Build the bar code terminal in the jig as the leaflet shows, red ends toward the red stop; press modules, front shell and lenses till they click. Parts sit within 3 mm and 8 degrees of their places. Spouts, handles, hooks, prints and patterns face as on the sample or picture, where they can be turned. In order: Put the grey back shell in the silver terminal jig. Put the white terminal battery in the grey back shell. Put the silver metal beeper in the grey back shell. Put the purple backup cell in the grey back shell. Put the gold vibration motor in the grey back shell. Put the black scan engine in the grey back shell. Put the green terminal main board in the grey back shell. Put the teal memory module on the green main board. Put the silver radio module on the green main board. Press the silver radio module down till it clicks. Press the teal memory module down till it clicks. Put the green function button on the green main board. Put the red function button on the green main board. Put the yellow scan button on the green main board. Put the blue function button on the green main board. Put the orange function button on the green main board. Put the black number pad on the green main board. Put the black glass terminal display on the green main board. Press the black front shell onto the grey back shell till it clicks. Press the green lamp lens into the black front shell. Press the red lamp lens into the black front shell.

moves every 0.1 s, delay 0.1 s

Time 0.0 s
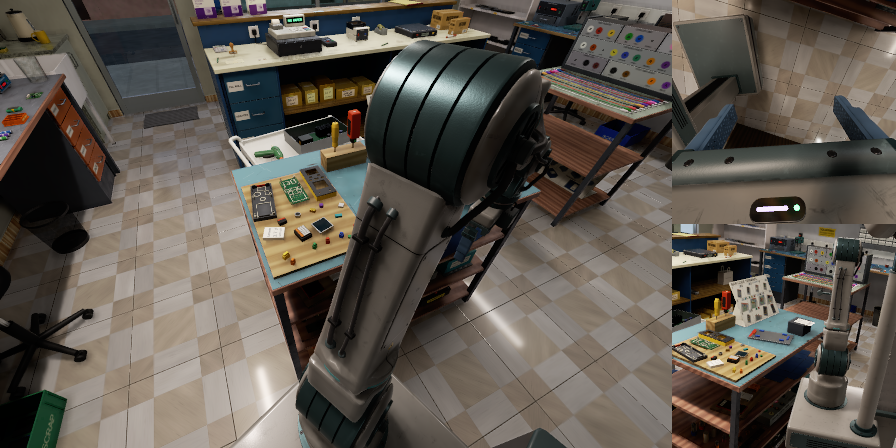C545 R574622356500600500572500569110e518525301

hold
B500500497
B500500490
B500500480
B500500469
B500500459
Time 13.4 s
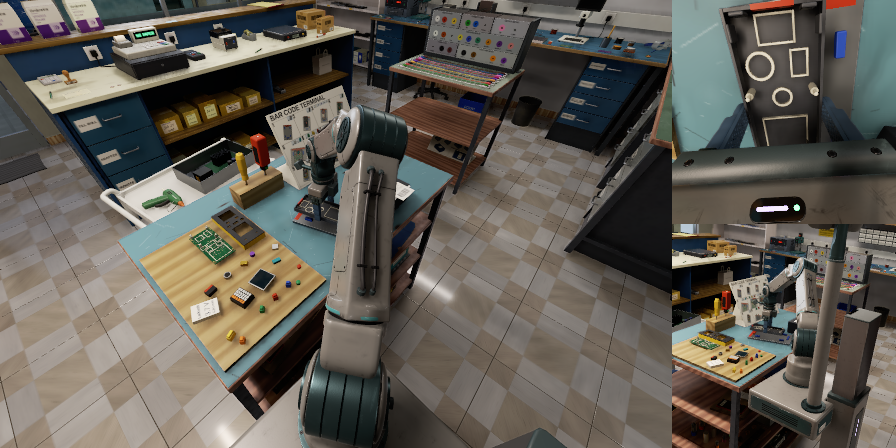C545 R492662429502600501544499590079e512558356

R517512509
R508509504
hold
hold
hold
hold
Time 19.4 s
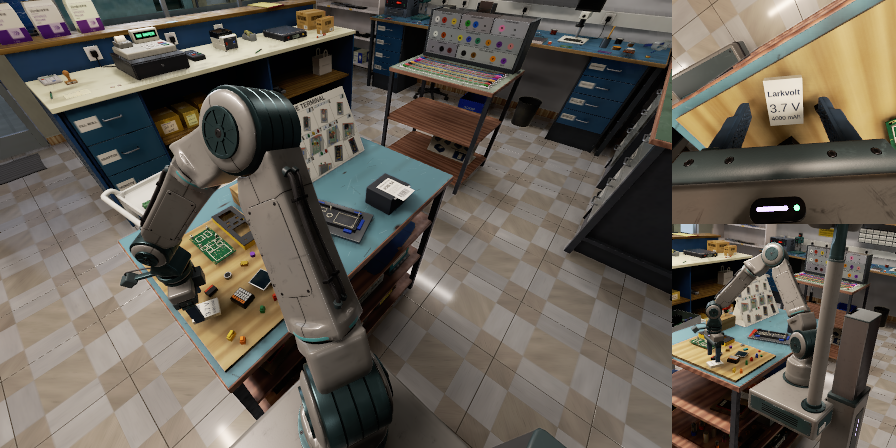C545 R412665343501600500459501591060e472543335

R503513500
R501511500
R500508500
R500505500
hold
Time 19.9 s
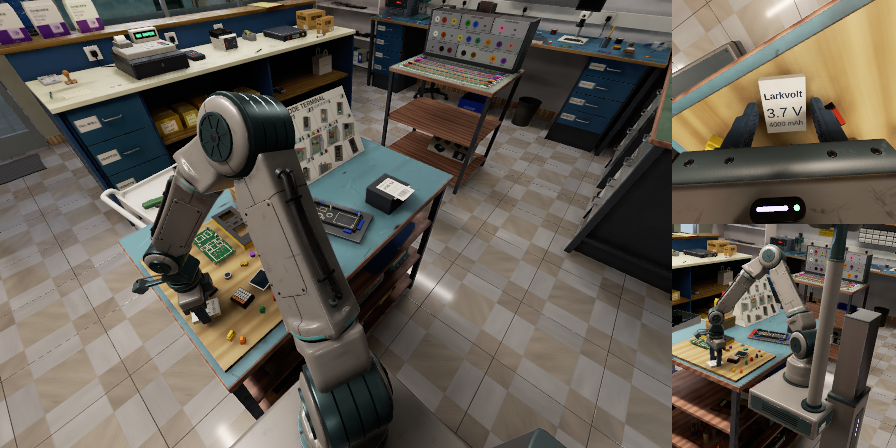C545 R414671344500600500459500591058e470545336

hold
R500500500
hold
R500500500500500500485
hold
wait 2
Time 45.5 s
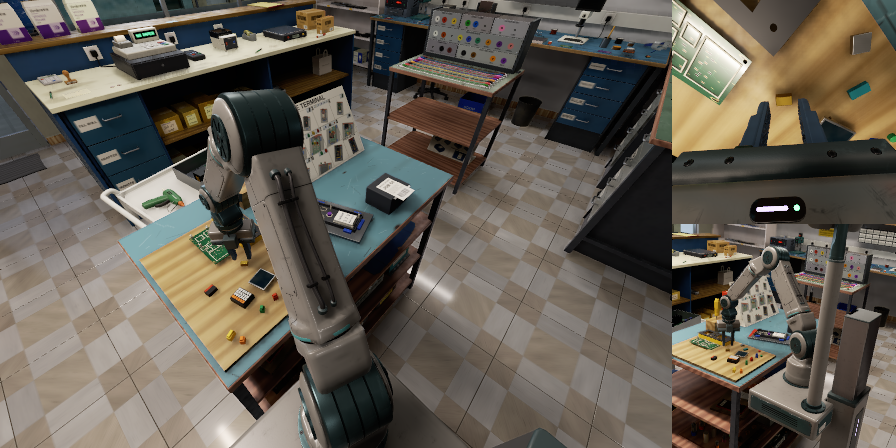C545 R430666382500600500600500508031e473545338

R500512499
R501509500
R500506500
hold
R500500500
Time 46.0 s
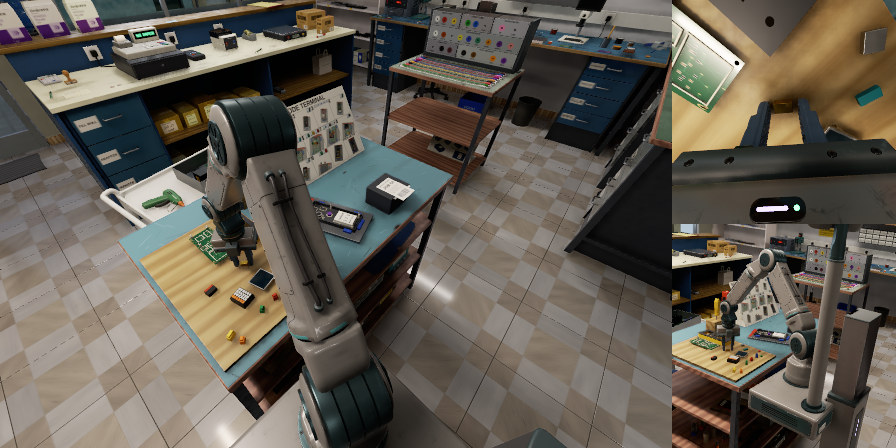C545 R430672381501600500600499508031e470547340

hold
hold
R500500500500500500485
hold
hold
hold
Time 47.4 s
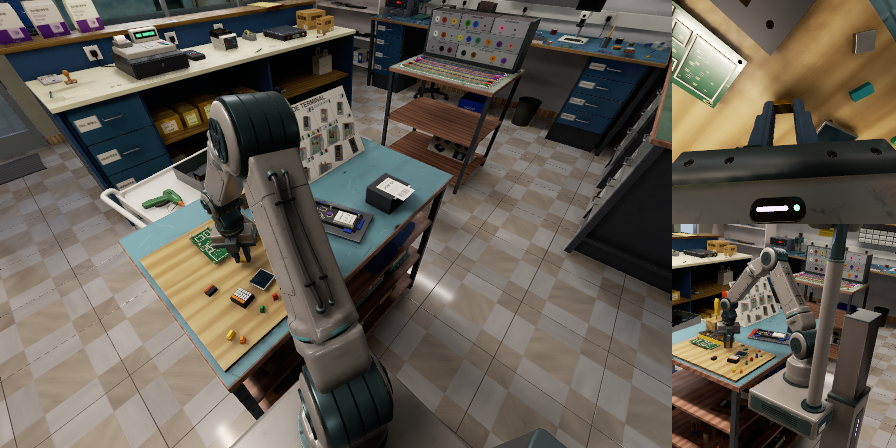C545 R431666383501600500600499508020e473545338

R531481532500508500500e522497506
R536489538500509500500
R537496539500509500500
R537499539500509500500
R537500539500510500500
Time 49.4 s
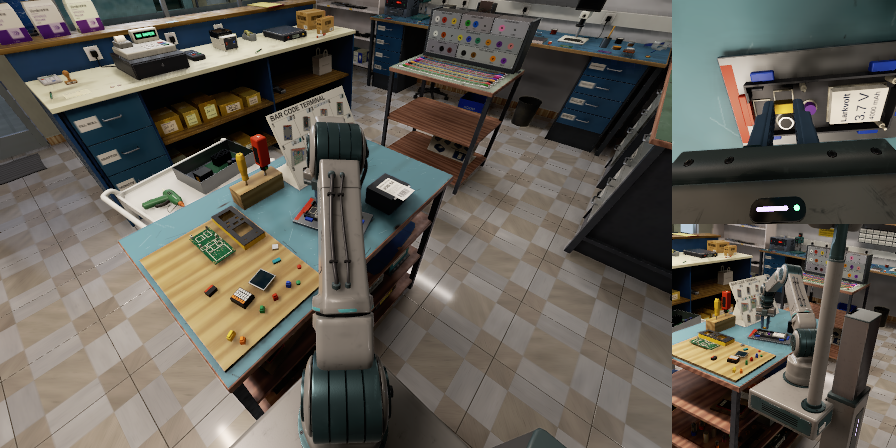C545 R488664441500600500591500459020e498567363

R501509500
R501512501
R500511501
R499508500
R500505500
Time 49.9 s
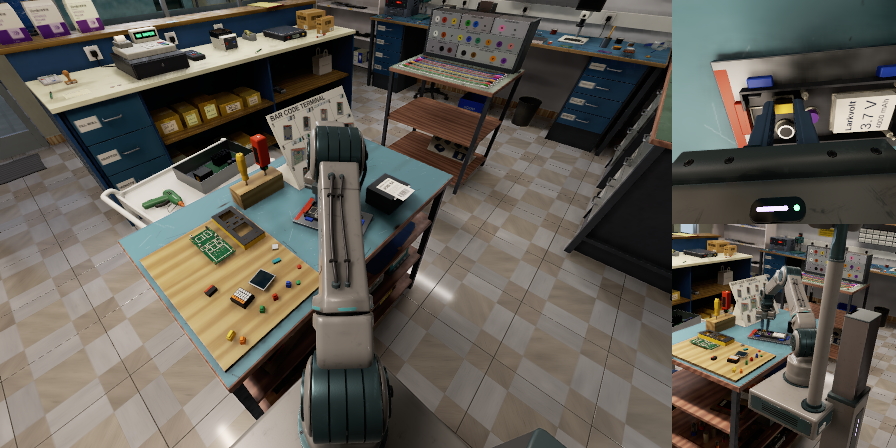C545 R488669441500600500591500459020e498569364

R500503500
R500503500
R500504499
R500505500
hold
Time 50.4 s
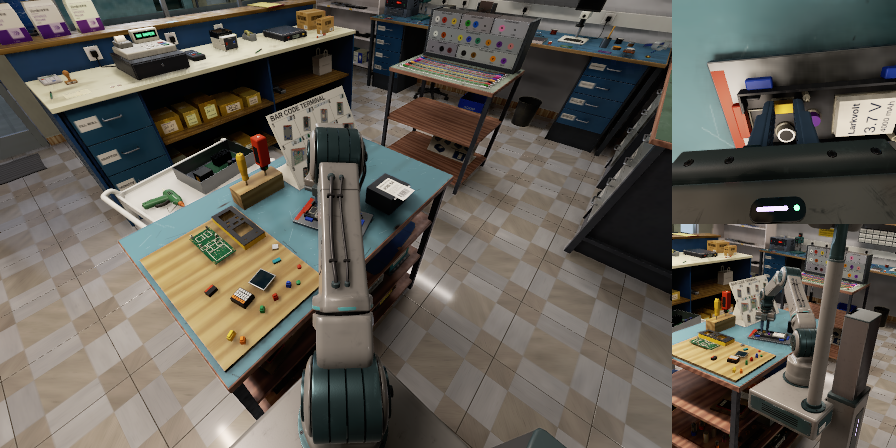C545 R488671441500600500591500459020e498570365

hold
R500502500500500500510
R500502500500500500505
hold
hold
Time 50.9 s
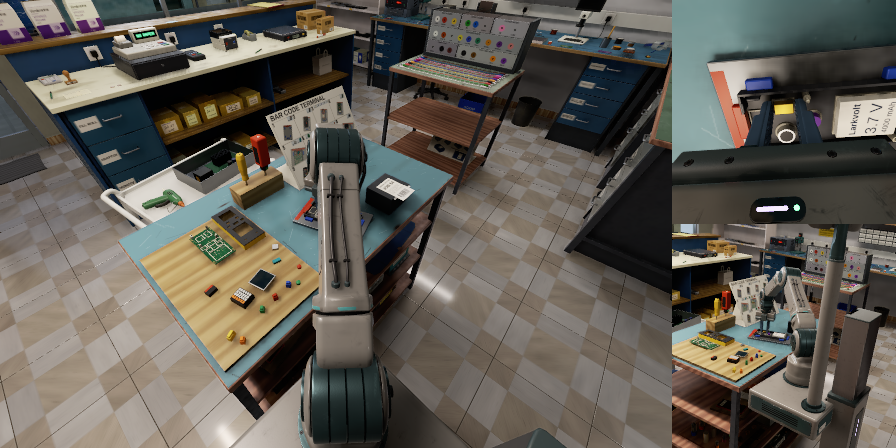C545 R488671441500600500591500459025e498570365

hold
R500500500
R500496500
R500491500
R496483496500498500500
R489475489500495500500
R480474478500490500500
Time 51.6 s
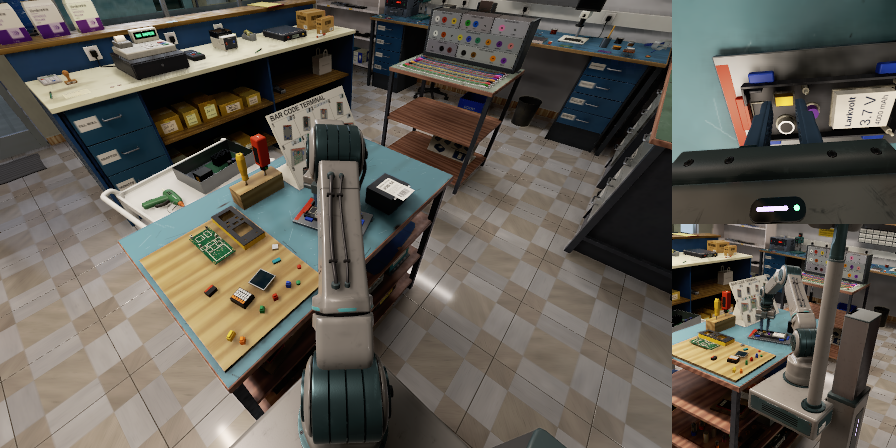C545 R487666440500600500592500461025e498568363

R470480468500484499500
R464488462500481499500
R461494460499481500500
R462497459499480500500e492480481
R462499459500480500500
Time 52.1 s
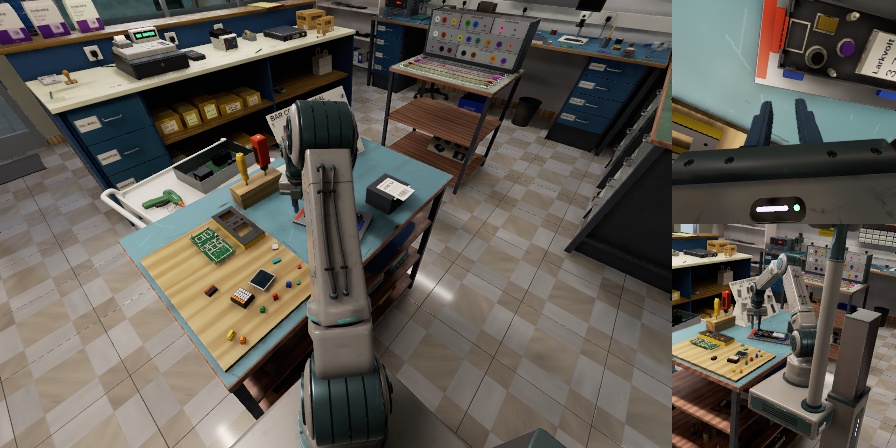C545 R469658422501600500600499491025e493553353

R462499459500480500500
R461499459499480500500
R461499459499481500500
R462499459500481500500
R462499459500480500500
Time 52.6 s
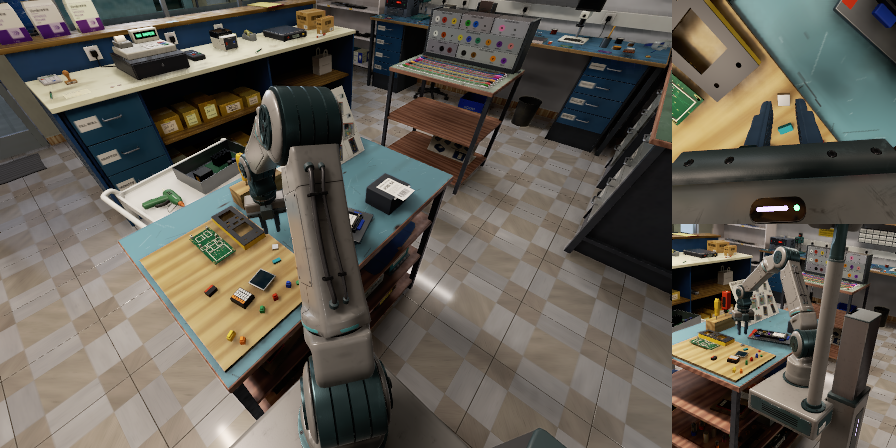C545 R448658400501600500596499528025e486545343

R462499459499480500500
R462499460499481500500e489495490
R462499460499481500500
R462500459500480500500
R462502459500480500500
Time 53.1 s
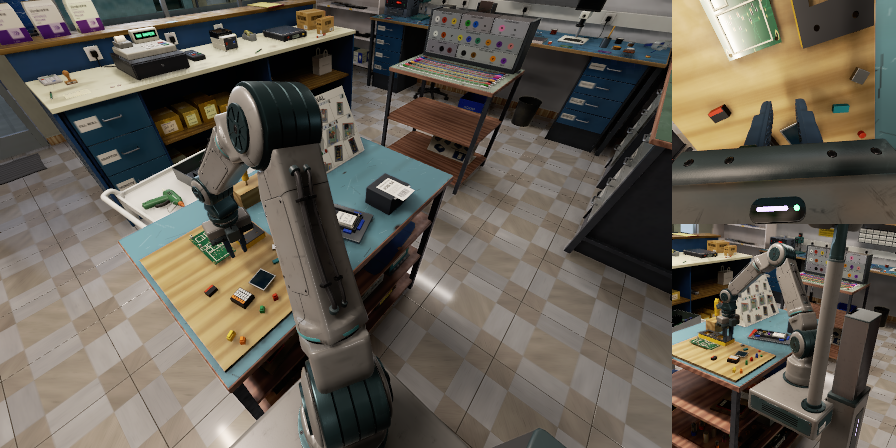C545 R428657378501600500579499561025e479542336

R464504462500482500500
R468507466499484500500
R476509474499488500500
R486511484500492501500
R494509493500496501500
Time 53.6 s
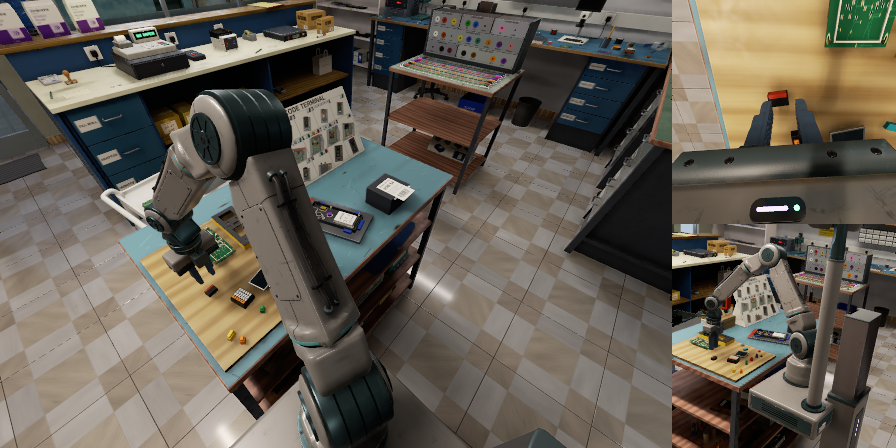C545 R412661361501600500559499581025e470542333

hold
hold
R500500500
hold
R502503499500500500514
R505508497
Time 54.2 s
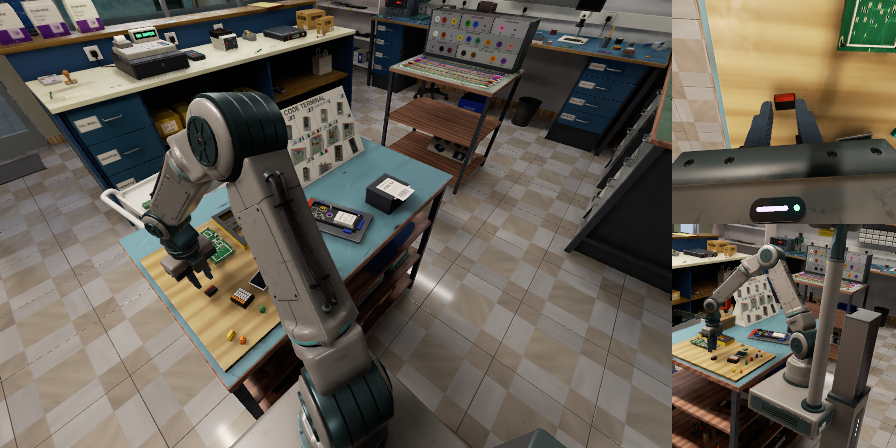C545 R411663360501600500557500582025e468543333

R507512496500499500500
R506514496
R503514498
R501513499
R501510500
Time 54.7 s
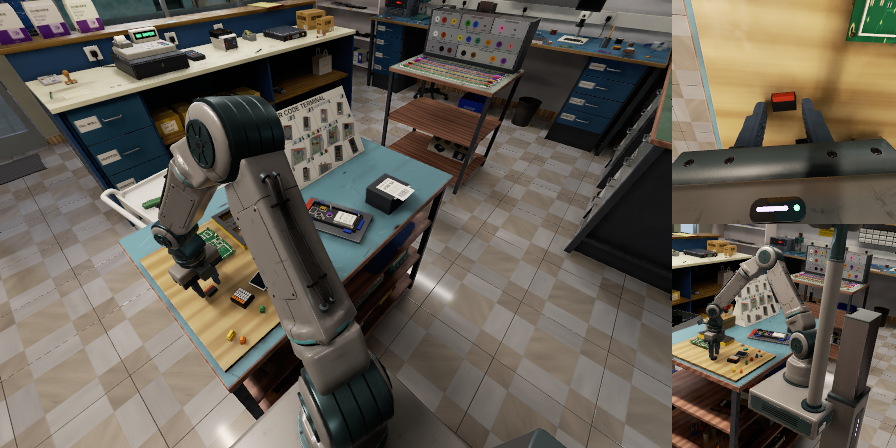C545 R413669358501600500556500583039e467545334

R501507500
R500504500
hold
hold
hold
R500500500500500500485
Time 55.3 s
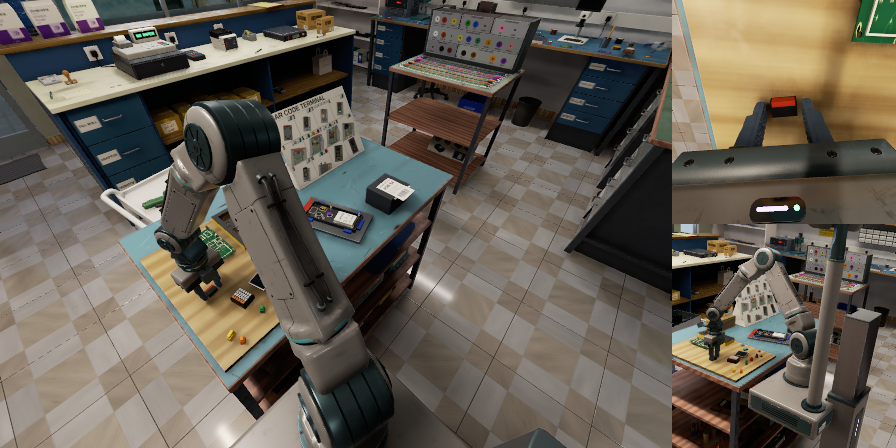C545 R413672358501600500556500583039e465547336

hold
hold
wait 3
R500496500
R500491500
R503482503
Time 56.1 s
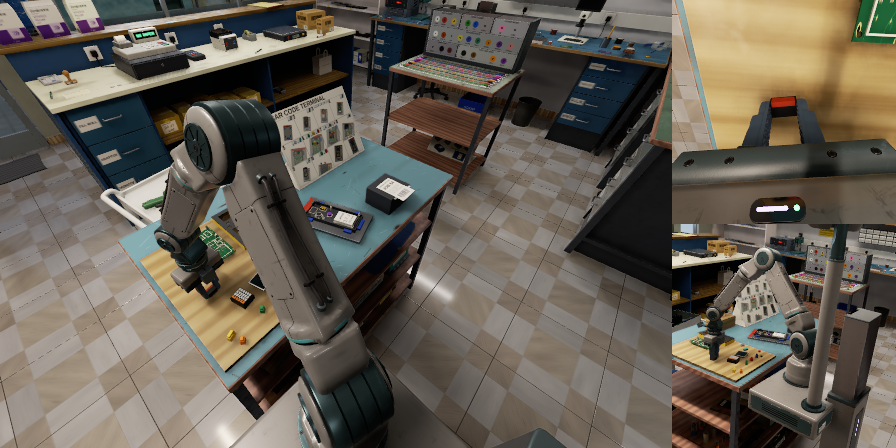C545 R413672358501600500556500583028e465546335

R507474509500499500500
R515472519e524490499
R525477530500498500500
R531485539500498500500
R533492542500498499500
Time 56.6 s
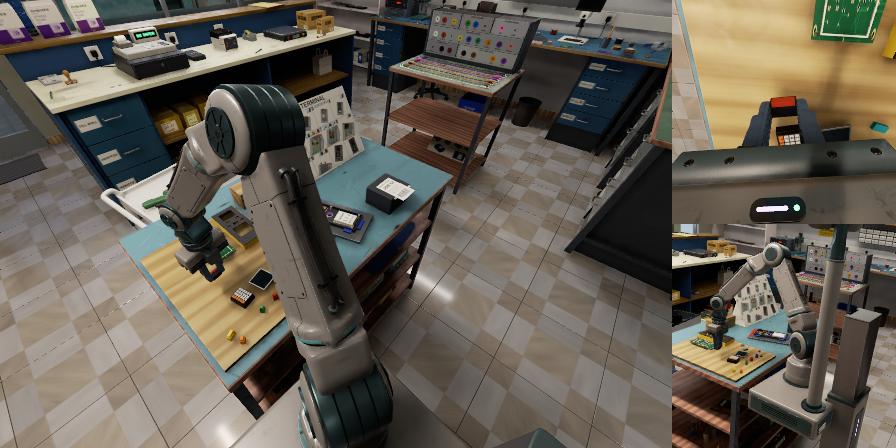C545 R419659366500600501555499584028e475541334

R534497542500497499500
R534500542500497500500
R534501542500498500500
R534501542500498500500
R534501542500497500500
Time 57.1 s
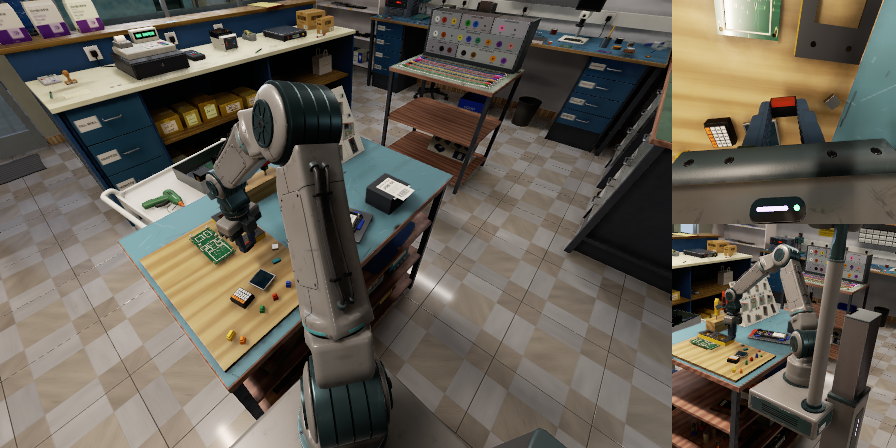C545 R437657388501600500551500586028e486544341

R534501542501497500500
R534501542501498500500e520514518
R534500542500498500500e520516518
R534500542500497500500e518518518
R533501542e516519517
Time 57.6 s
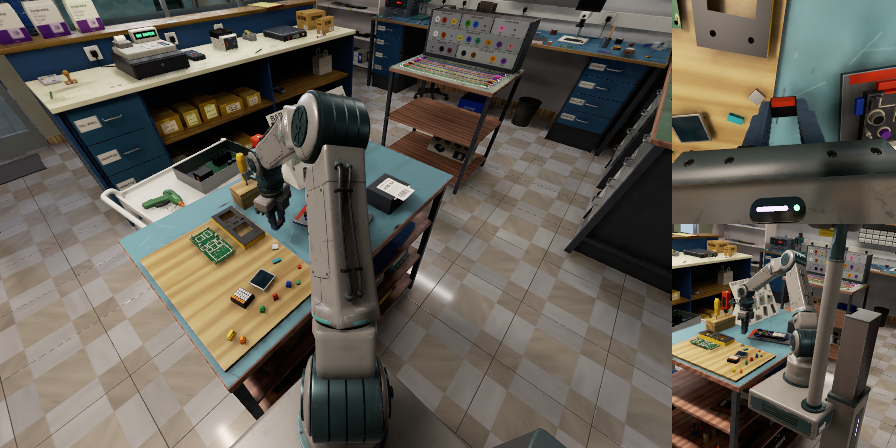C545 R456658411501600500547500588028e497551350

R533502541501498500500e515521518
R534504541501497500500
R532506538
R527508534500498499500
R520510525
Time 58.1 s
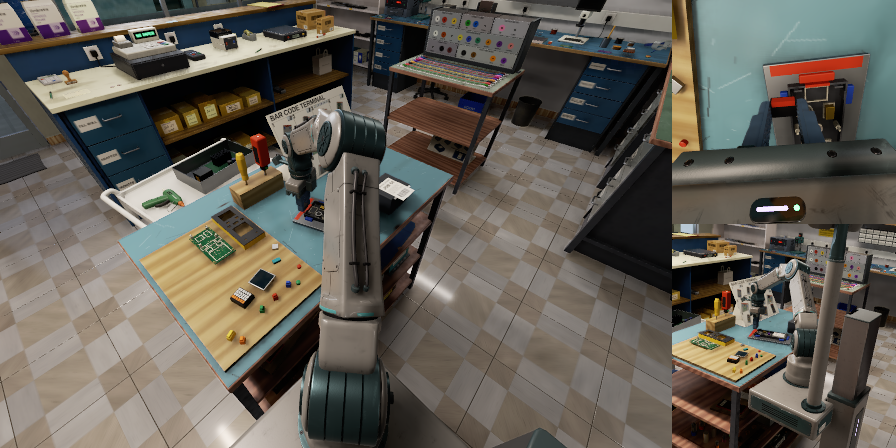C545 R474659433500600500542500591028e505563360

R511511515
R505509506
hold
hold
R500499500
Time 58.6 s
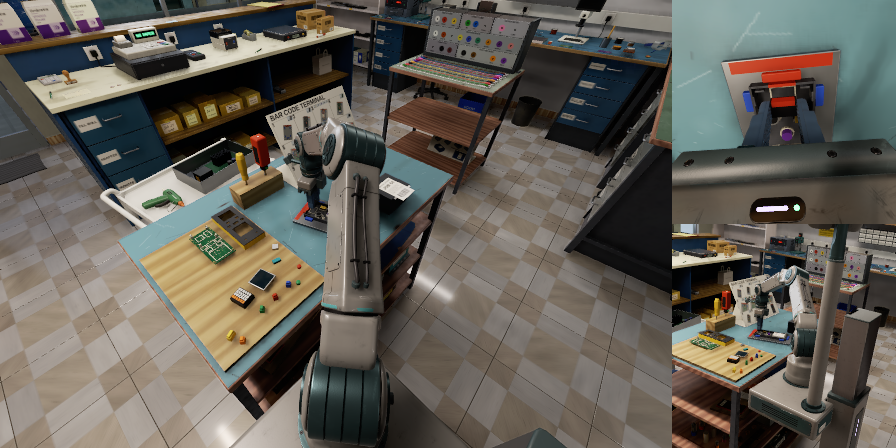C545 R480664440501600500541500591028e506570364

hold
R500502500500499501500
R499507500501499501500
R499510500
R499511500
R500509499
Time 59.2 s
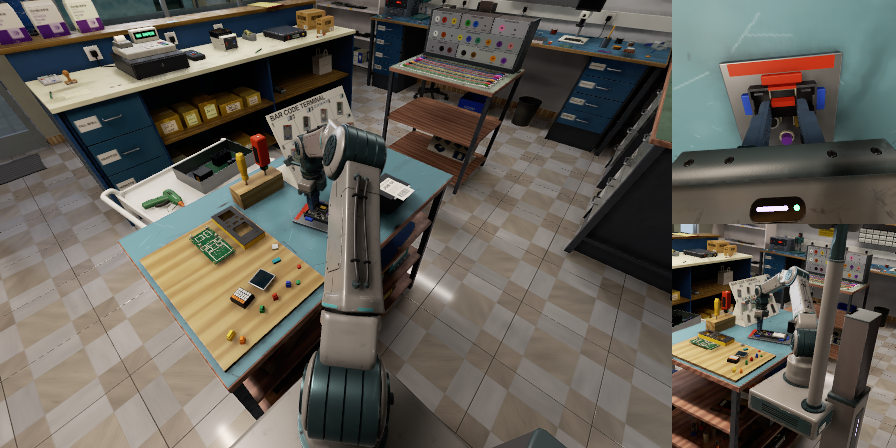C545 R480666440500600501541499591028e506571365

R500506500
R500504500
R500503500
R500503500
R500503500
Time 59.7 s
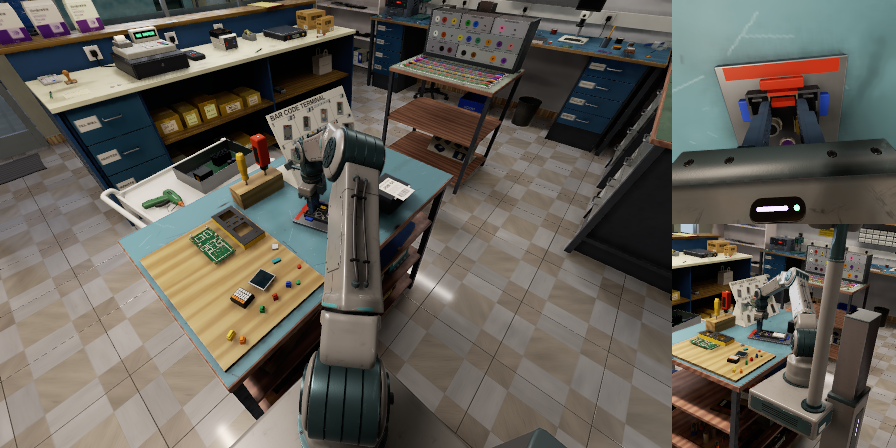C545 R480669440500600501541499591028e506572366

R500504500
hold
hold
R500501500500500500510
R500501500500500500507
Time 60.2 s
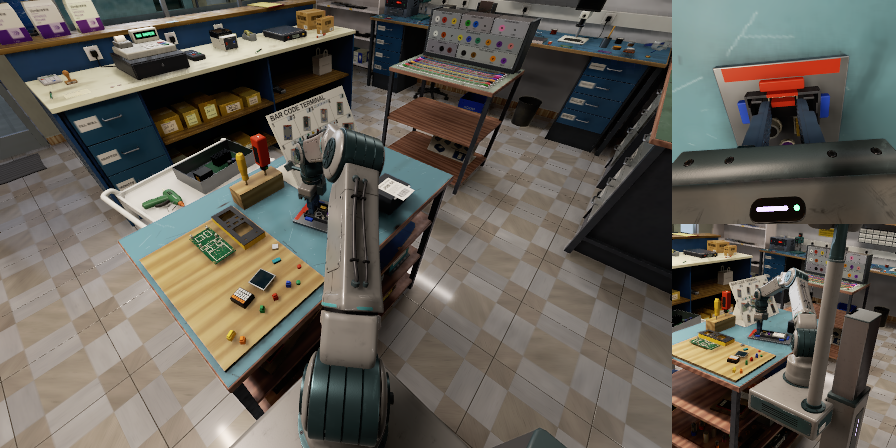C545 R480670440500600501541499591028e506573366

hold
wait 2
R500499500
R500495500
R500490499
R495483497
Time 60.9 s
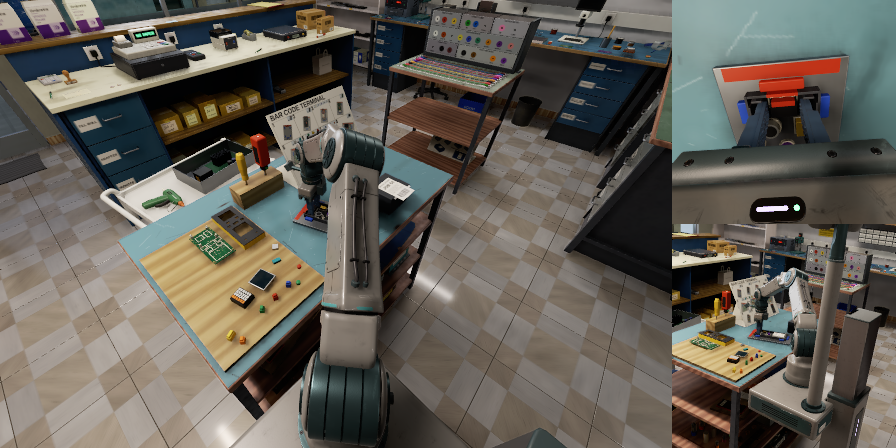C545 R480670440500600501541499591035e506572366

R486475493500501501500
R473474487500503500500
R462479480500505500500
R453486476500505500500e480484490
R451490475500506500500
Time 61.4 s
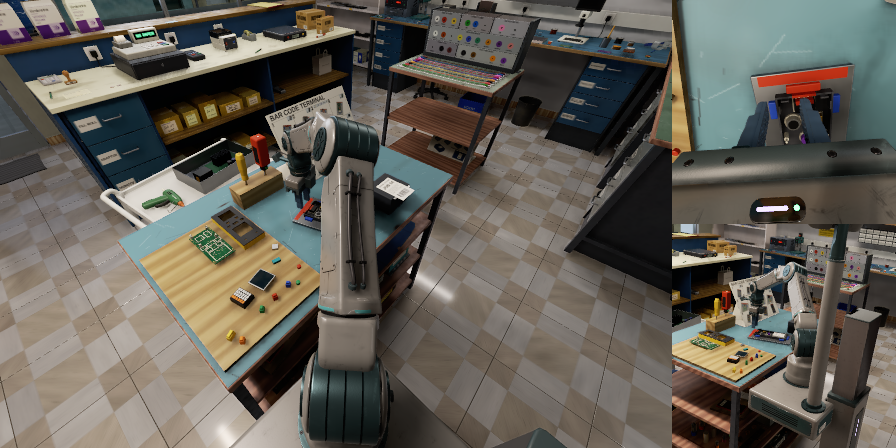C545 R469659435500600501544499590035e501564361

R451494475500506500500
R450495474499506500500
R450496474499505500500
R450496475500505500500
R450496475500506500500
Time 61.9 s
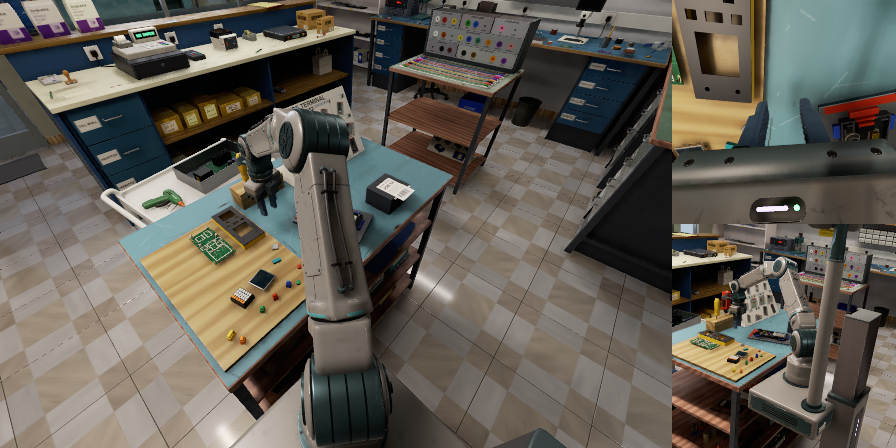C545 R442655421500600501553499584035e488559356

R450496474500506500500
R451497474500506500500
R451498475500505500500e474504493
R454501476500505501500
R459505479499505501500
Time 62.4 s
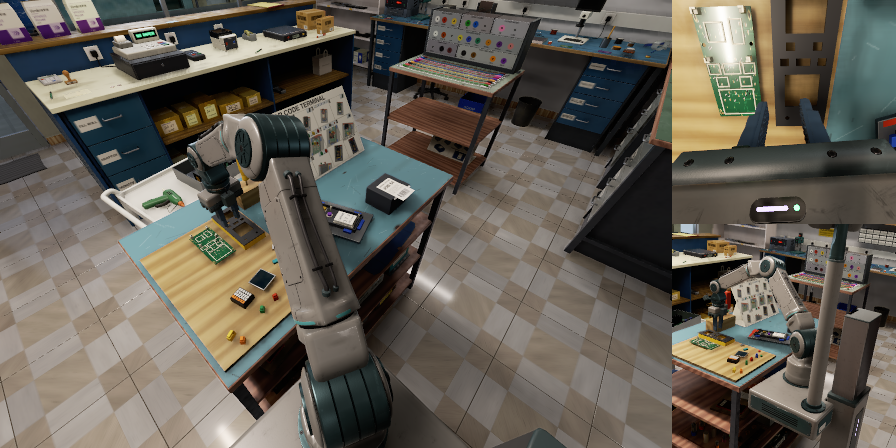C545 R416654408501600501562499578035e472559352

R469507484500504500500
R481510490500502500500
R491508496
hold
R500501500
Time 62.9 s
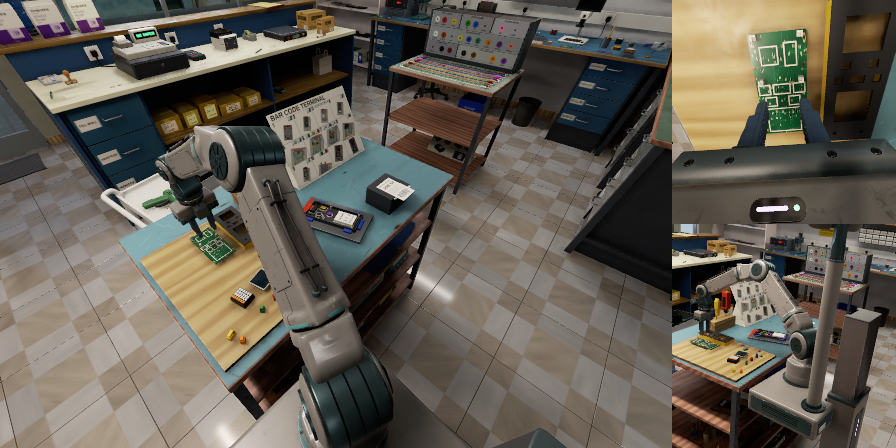C545 R401657401501600501567499574035e463562350

hold
hold
R500502500500500500540
R500505499500500500540
R500510499500500500540
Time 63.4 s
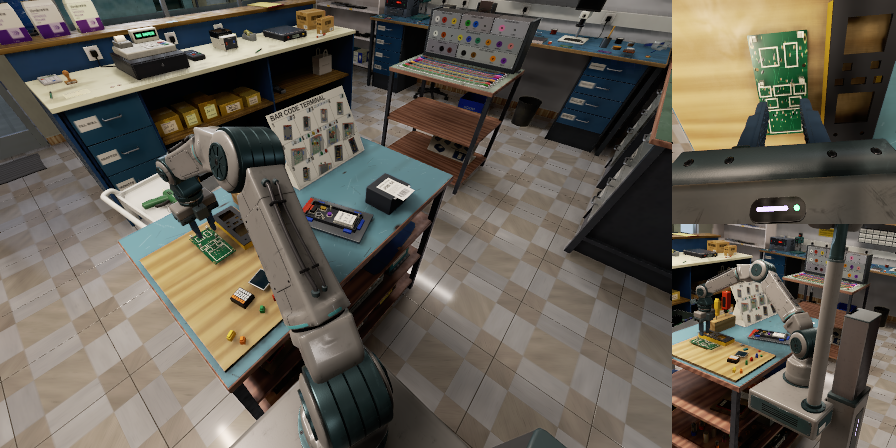C545 R401658401500600501567499575040e463562350

R501514499499500500516
R501517499
R500520499
R500519499
R500517500
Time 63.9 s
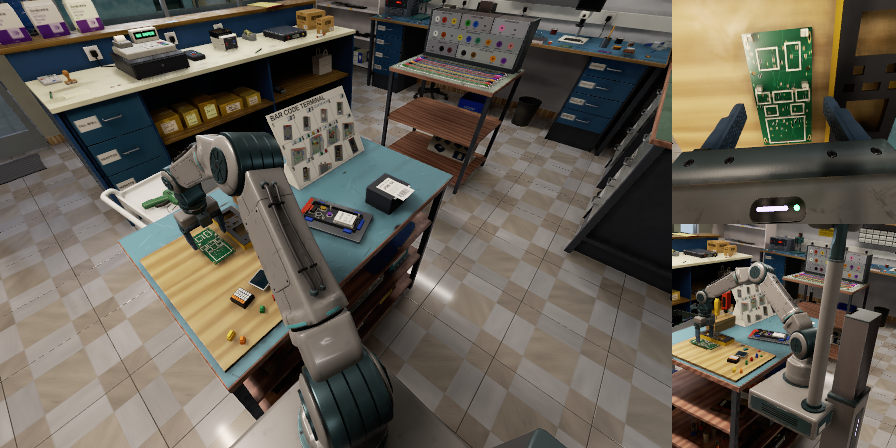C545 R401666400500600500567500575087e462566352

R501513500
R500508500
R500504500
R500501500
hold
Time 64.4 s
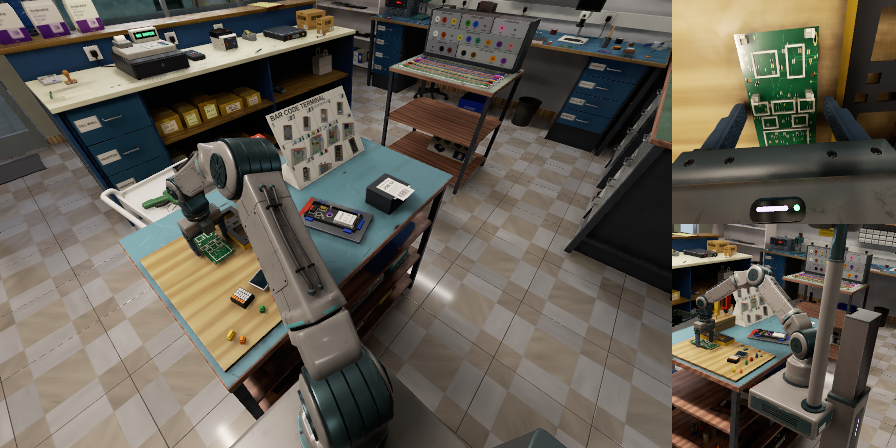C545 R401672400500600500567500575087e461569353

hold
R500500500500500500460
R500500500500500500460
R500500500500500499460
R500500500500500500490
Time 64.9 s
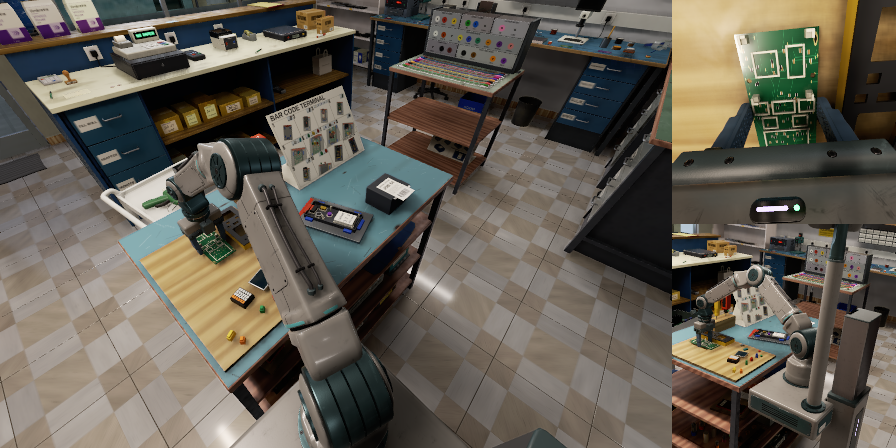C545 R401672400500600500567500575071e460569353

R500500500500500500490
R501500500500500500490
R500496500
R500490500
R505481502
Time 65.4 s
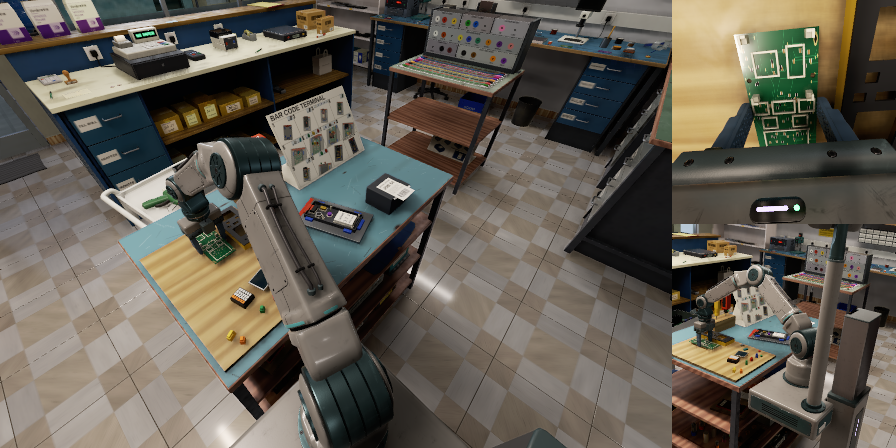C545 R401671400501600500567500575071e461568353

R515474505500499500500
R530475509500497500500
R544482514500496500500e533482502
R552491517500496500500
R555496518500495500500
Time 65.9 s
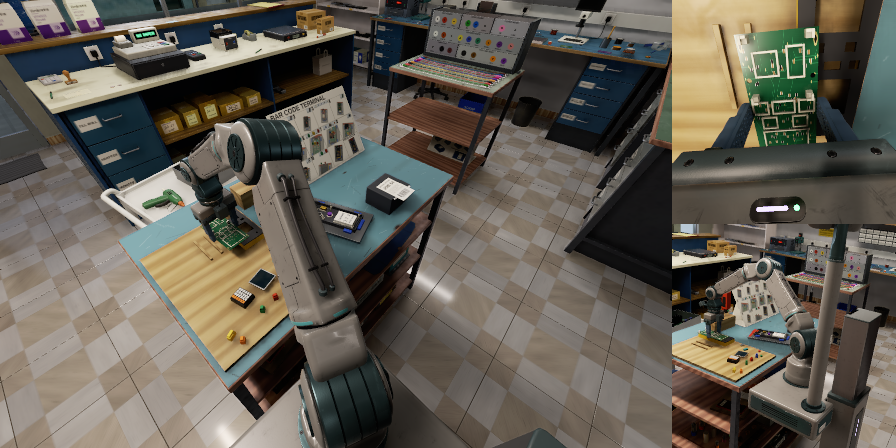C545 R416660405501600500563500577071e470560352

R555498518500495500500
R554499518500495500500
R555500517500495499500
R555500517500495499500
R554500518500495500500
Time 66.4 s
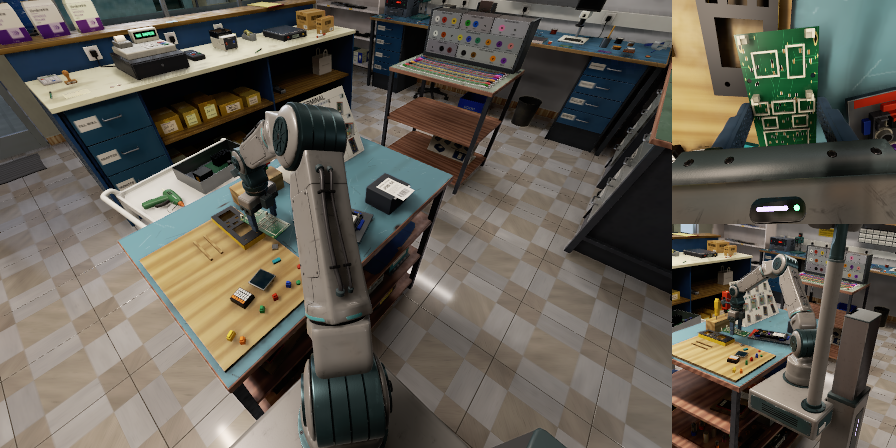C545 R446660414501600500556499583071e488555353

R554500518500496500500
R555500518501496500500e533502503
R555500518501495500500
R555501517500495500500
R554502517500495499500
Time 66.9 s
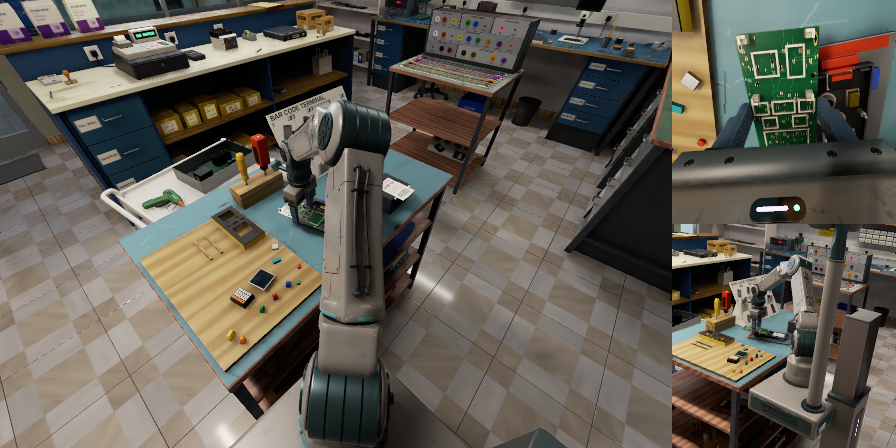C545 R475660423500600501548499588071e505555355

R551504517500496499500
R546507515500496500500
R535510511500497500500
R521512506501498500500
R509509503
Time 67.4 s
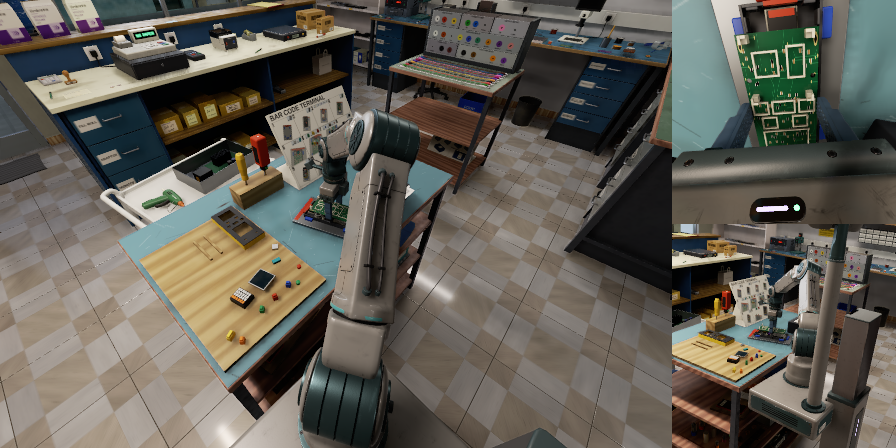C545 R498663430500600500542500591071e517560357

R503504501
hold
hold
hold
R499501500499500500500
R498503500
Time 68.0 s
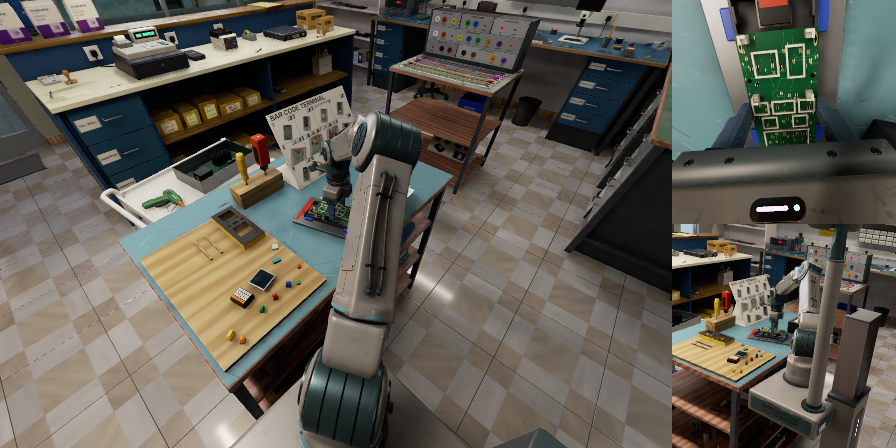C545 R500665431501600501541499591071e519562357

R499504500499500500500
R500502500
R500502500
R500503500
R500504500
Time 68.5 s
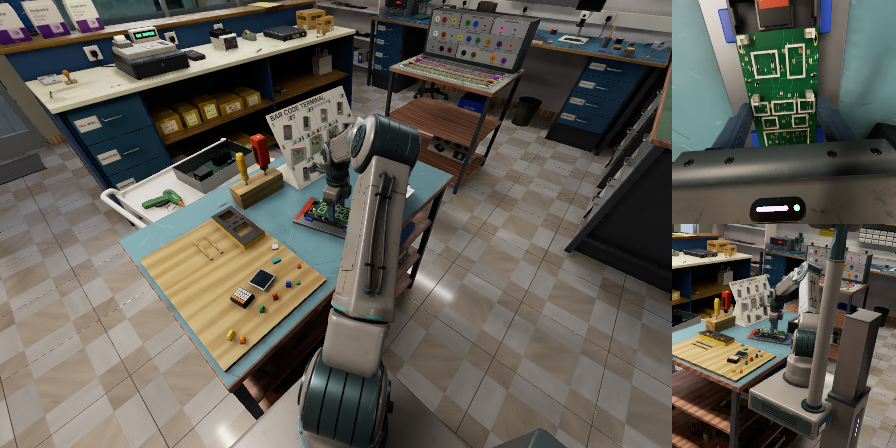C545 R500667431500600500541500591071e519563358

R500504499
R500505499
R500505500
hold
hold
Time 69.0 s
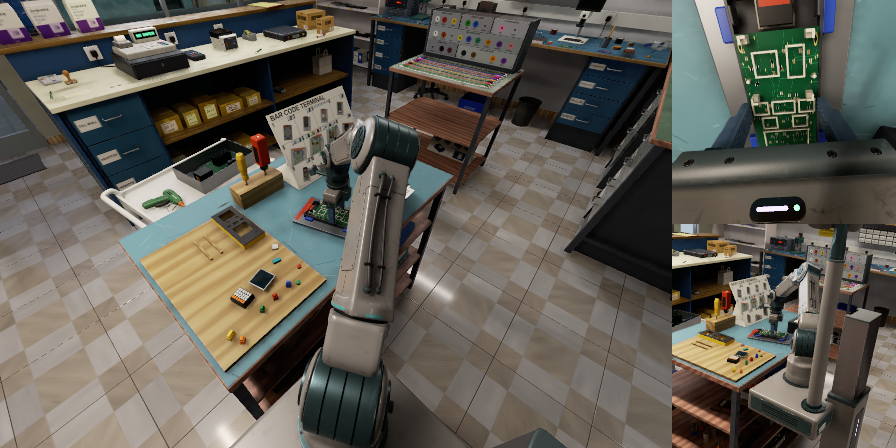C545 R500669431500600500541500591071e519564359

R500502500500500500512
hold
hold
hold
R500501501
hold
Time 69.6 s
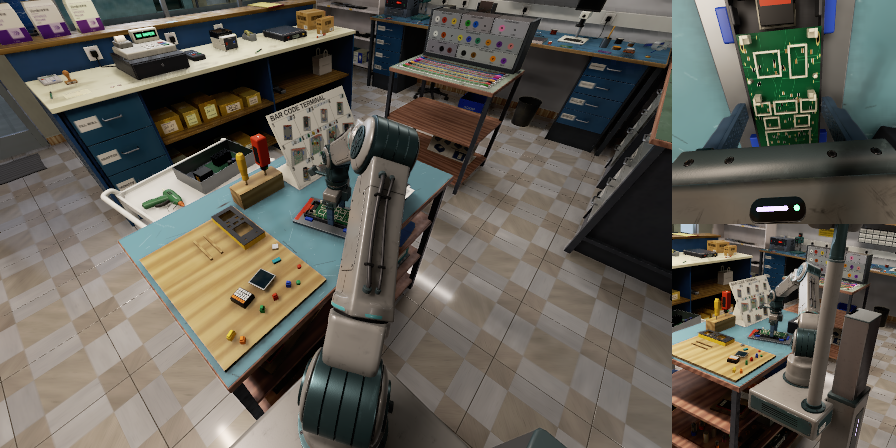C545 R500669431501600500541500591083e519564359

R500498500
R500491499
R497484497500498500500
R492477492500495500500
R483476483500490500500
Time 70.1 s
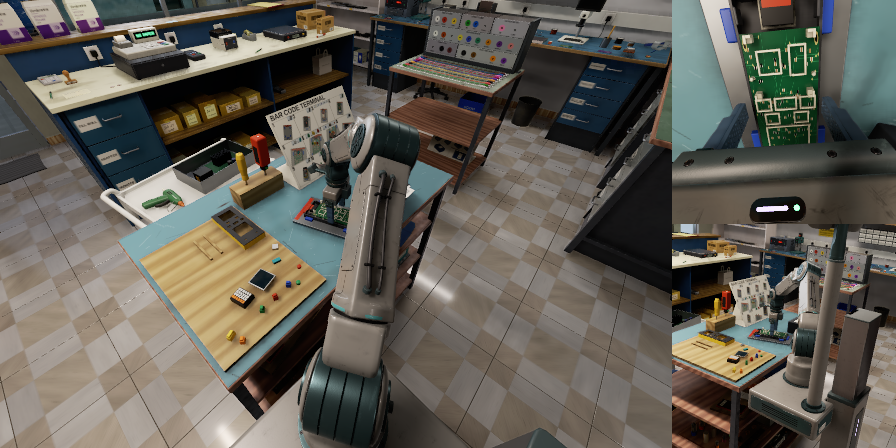C545 R499666431501600500540500592083e518562358

R473481473500484500500
R466488466500480500500e495479483
R464493464500479500500
R464496463500478500500
R463498463499478500500
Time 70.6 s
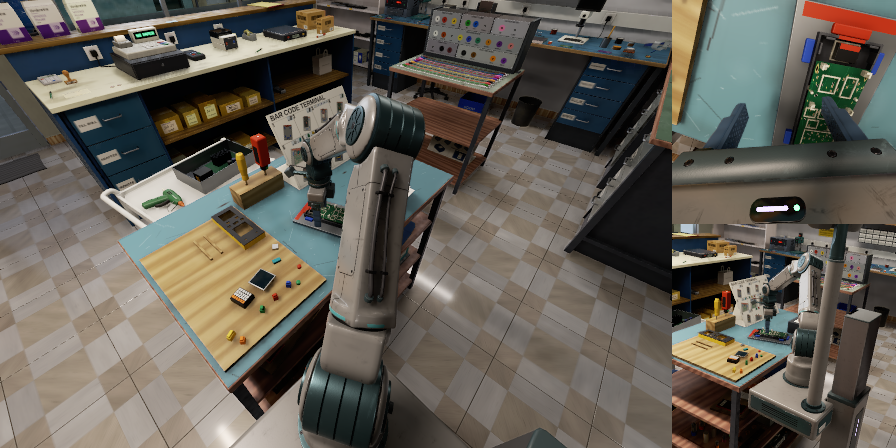C545 R485657416501600500512500599083e515551349

R463500463499478500500
R464500463500479500500
R463501463500479500500
R463502463499479500500
R467505467499480500500e490498498
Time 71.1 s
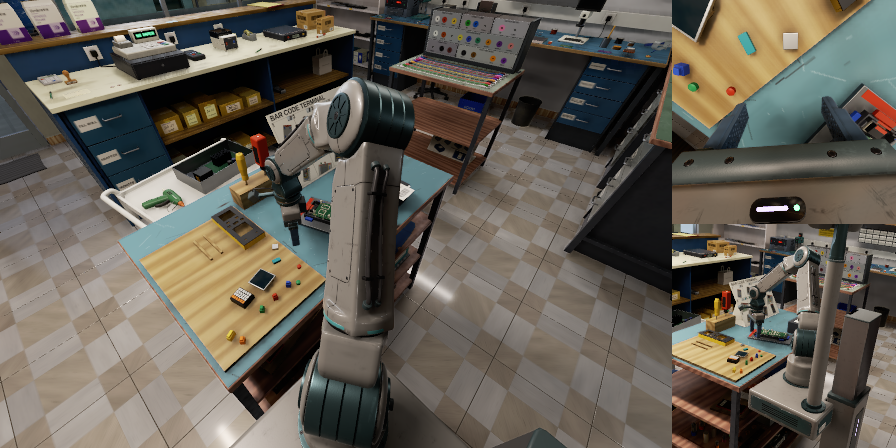C545 R465657397501600501471500596083e508544343

R472508471500483500500e491500501
R479510479500487500500
R488510488500493500500
R495508494499497501500
R499504498
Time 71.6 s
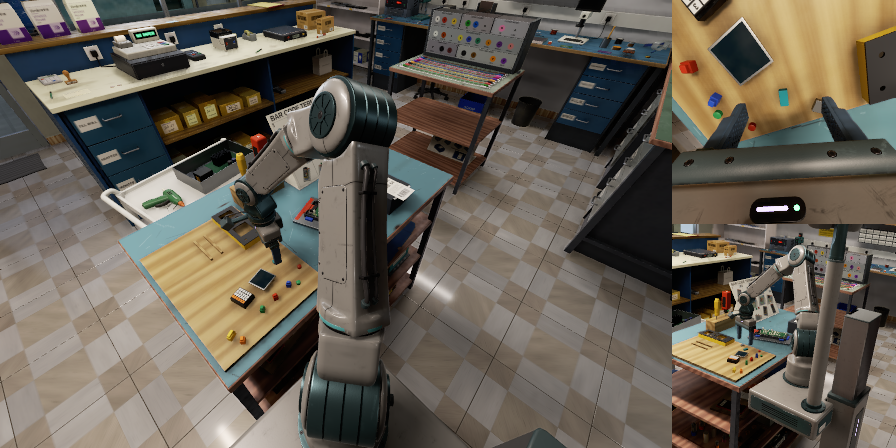C545 R452661383502600500446500584083e503544343

R500501500500500500500
hold
hold
R503505502500500500460
R506511504500499500460
